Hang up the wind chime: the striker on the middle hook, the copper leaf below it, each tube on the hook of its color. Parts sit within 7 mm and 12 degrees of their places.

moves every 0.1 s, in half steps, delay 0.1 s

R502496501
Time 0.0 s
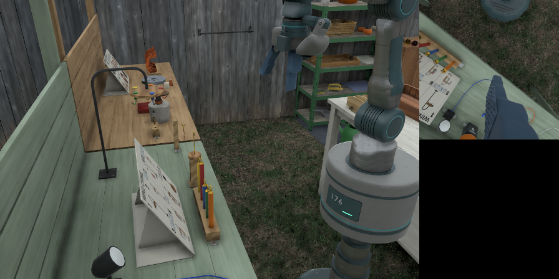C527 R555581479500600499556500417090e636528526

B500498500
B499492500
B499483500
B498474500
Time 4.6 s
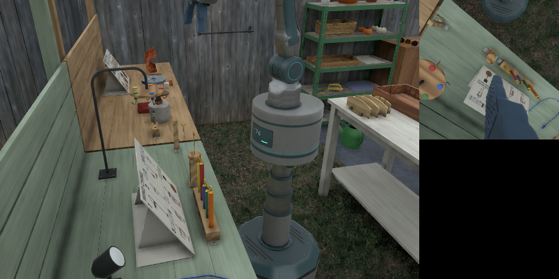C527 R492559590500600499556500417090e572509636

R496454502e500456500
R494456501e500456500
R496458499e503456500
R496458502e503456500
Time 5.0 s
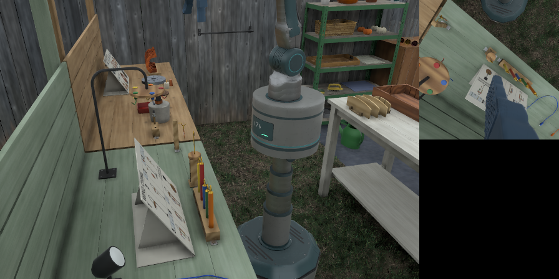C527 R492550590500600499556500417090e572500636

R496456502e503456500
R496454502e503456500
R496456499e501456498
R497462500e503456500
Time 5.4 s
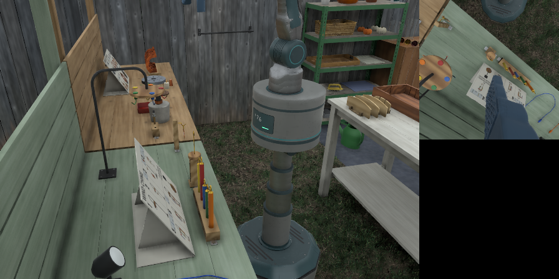C527 R492540590500600499556500417090e572489636

R496474502e503460500
R496486502
R494494501
hold
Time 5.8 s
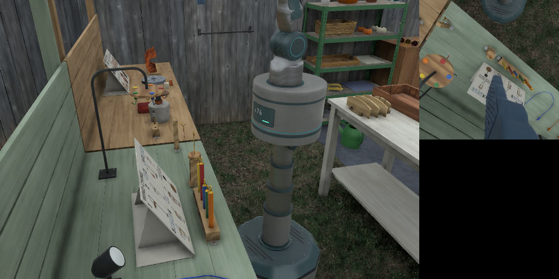C527 R492536590500600499556500417090e572483636

hold
hold
R494514492497500500482
R491534482494502501500
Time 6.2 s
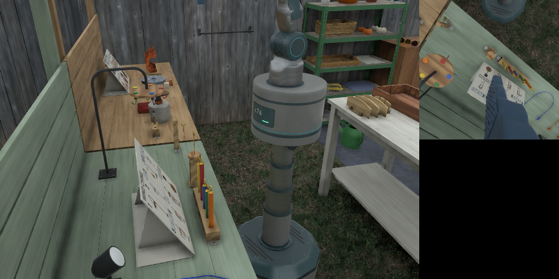C527 R492536590500600499556500417090e572484636

R491558470492504501500
R489576460489504504500
R491592451486506504500
R493600448483506504500
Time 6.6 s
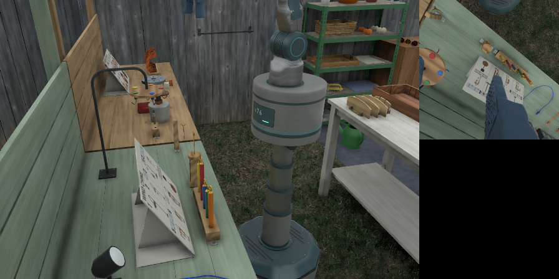C527 R491549583498600493554495416072e572484636

R495604447483508504500
R496604448483510504500
R499604450483512504500
R502604453483512504500
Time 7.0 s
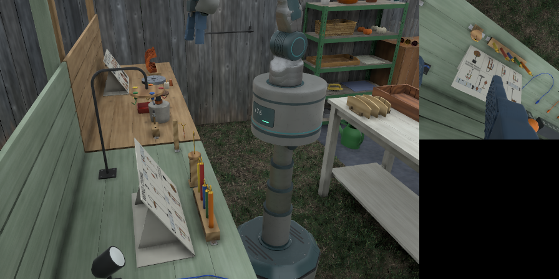C527 R490574570494598481548486413072e569484633

R504606457485514506500
R504608457484516507500
R506608461485518509500
R508610465488518508500
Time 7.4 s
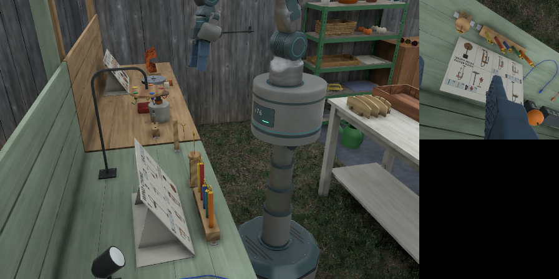C527 R492596561487595473539479410072e564486628

R509610471488518508500
R509612476488520511500
R509612486491520514500
R509612492494520516500
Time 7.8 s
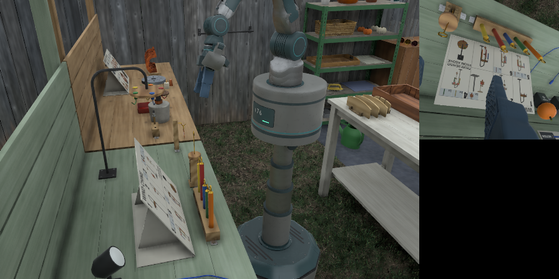C527 R494620556477592469528476407072e556490619

R510610498496520517500
R509608505496520520500
R507610516500520526500
R505610525506518531500
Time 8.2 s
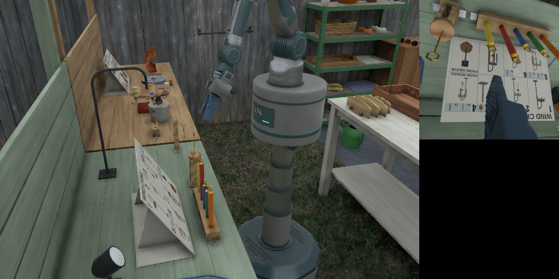C527 R496643557460587472518477404072e547499603

R507604532508514535500
R506596536509510539500
R508584538509504539500
R509572536511500540500
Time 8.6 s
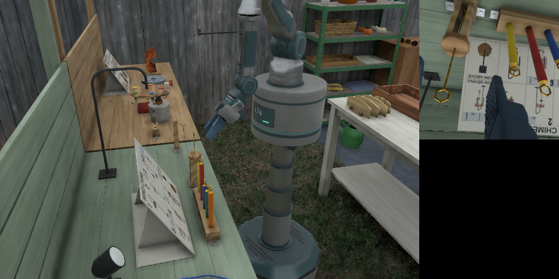C527 R497663563437576481515488402072e540519581

R510554532509498536500
R512540526509496530500
R510526519507494524500
R507518514504496517500
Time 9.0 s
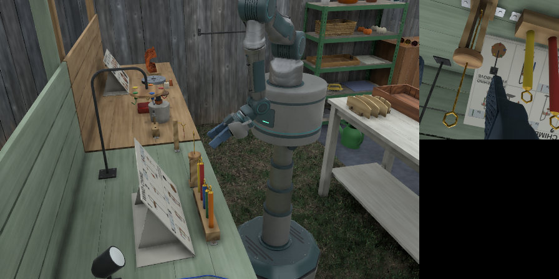C527 R500673568423562483520498402072e540539565

R502508507504498508500
hold
hold
hold
hold
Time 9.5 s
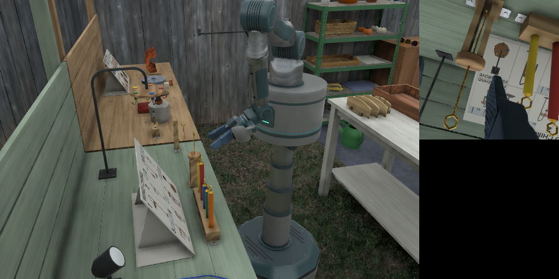C527 R500674569421559484520500402072e541543563

hold
R497498503
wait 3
R482504500
R464512496
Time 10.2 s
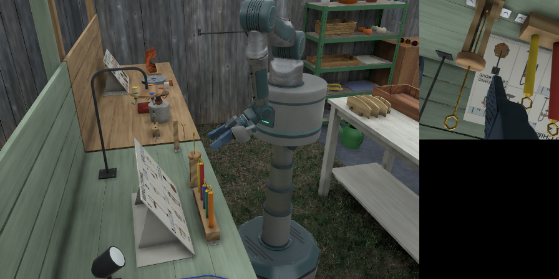C527 R500674569421559484520500402072e541543563

R447524492
R438534490
R439538489
R447538492
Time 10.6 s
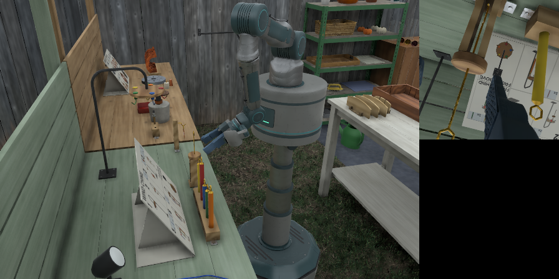C527 R489680567421559484520500402072e530549567

R457532493
R463526498
R470520501
R478514505
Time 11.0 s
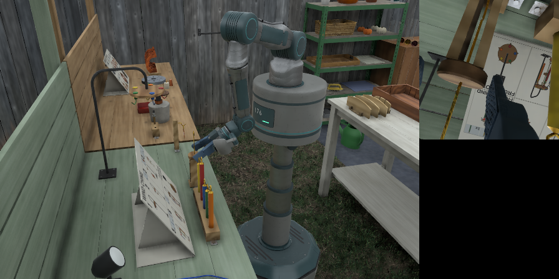C527 R480687566421559484520500402072e524554569

R488506505
hold
R500496503499500502500
R500496503499500502478
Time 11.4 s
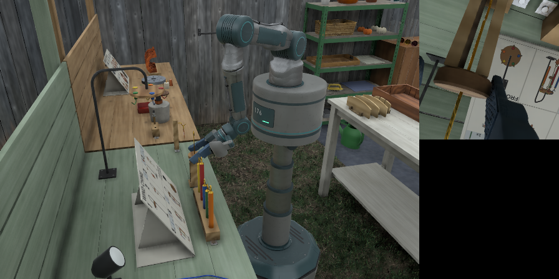C527 R478688566421559484520500402072e522556570

hold
hold
hold
R499498502
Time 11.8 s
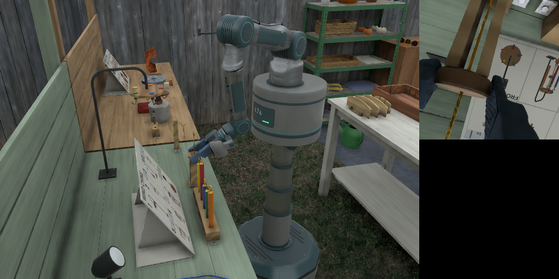C527 R478688567421558483521500402055e522556570

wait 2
R505488504
R512478505
R528476507
R541482510
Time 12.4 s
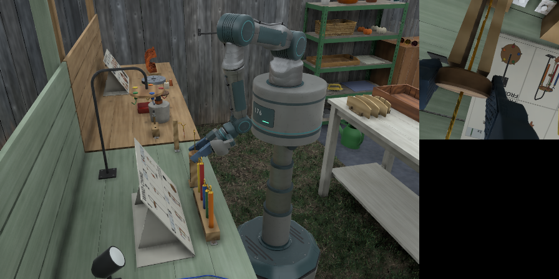C527 R480686567421558483520500402055e524553569

R554482513500500500500
R554478519
R538464539500504500500
R510452560500506500500
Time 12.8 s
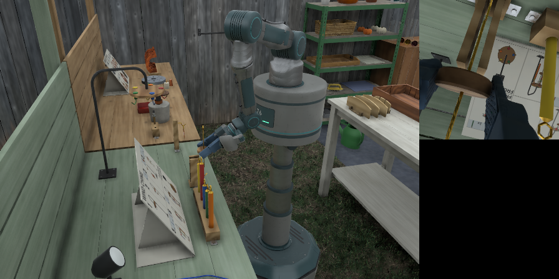C527 R491682570421559483520500402055e531550566

R466450570
R433454566500504500500
R415454562
R416450561500500500500
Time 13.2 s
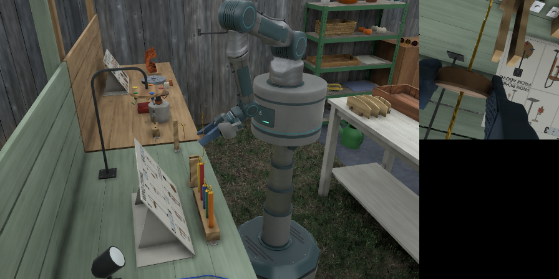C527 R483672583420559486517500401055e519540582

R424446561500498500500
R430442564500496500500
R442446558
R452452552500498500500
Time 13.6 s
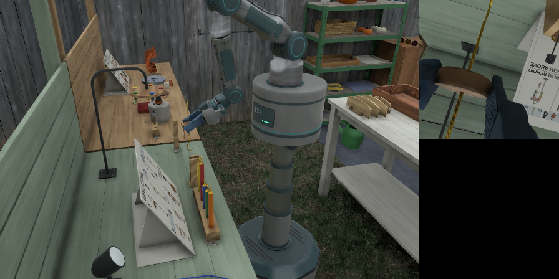C527 R468661596421559485519500402055e511527605

R465464536500498500500
R477476525
R487488513
hold
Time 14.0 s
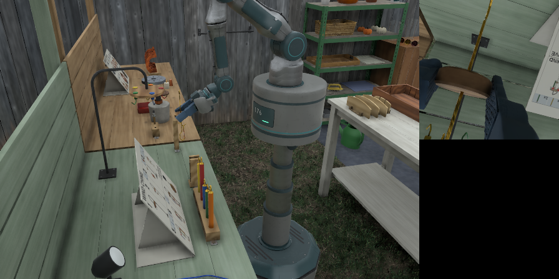C527 R462655603421559484520500402055e512522614

hold
hold
R485506496500502500500
R470512489500504500500
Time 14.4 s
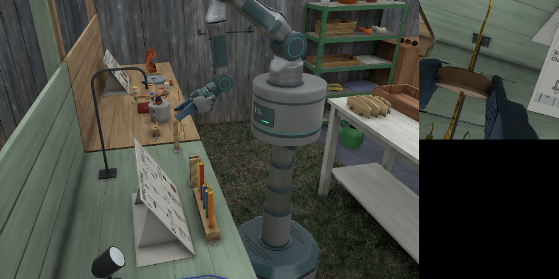C527 R461655603421559484520500402055e511522613

R451522475
R439524468500500500500
R426518473500496500500
R422508488500494500500
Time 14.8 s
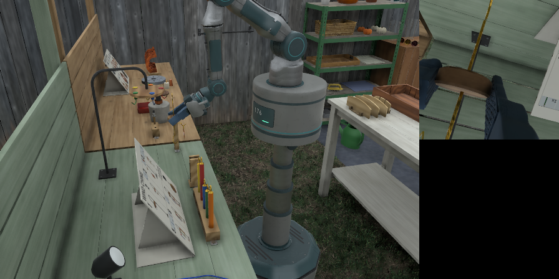C527 R451660597420559485519500402055e508528611

R426496509
R437490526
R450490526
R460494517
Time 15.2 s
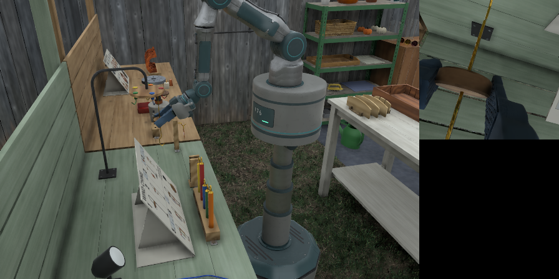C527 R436659600421559483521500402055e505528618

R468502505500502500500
R474508500
R477512497
R481512498
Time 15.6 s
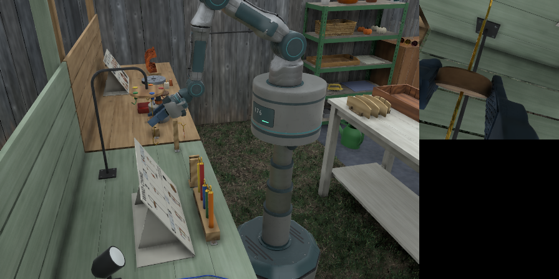C527 R430661600421559484520500402055e503531618

R487514500
R493512499
R496506499
hold
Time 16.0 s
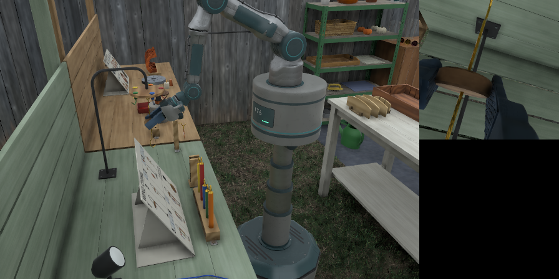C527 R428664600421559484520500402055e502534618

R499500502
hold
R499498502498500499510
R499498502498500499504
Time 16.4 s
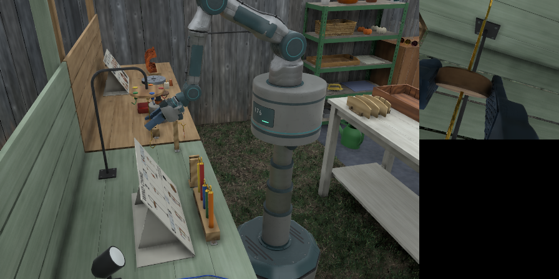C527 R428664599421559484520500402055e502534618

R500498503500500500500
hold
R499498502
hold
